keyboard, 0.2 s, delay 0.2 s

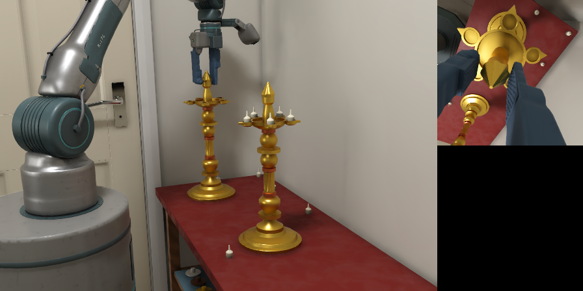R -26 156 1582, -1 100 -1, 87 1 50, 38. Base. Camera 520, -1 22 97, 100 3 0

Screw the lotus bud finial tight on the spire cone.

> a8 r1 w2 q25
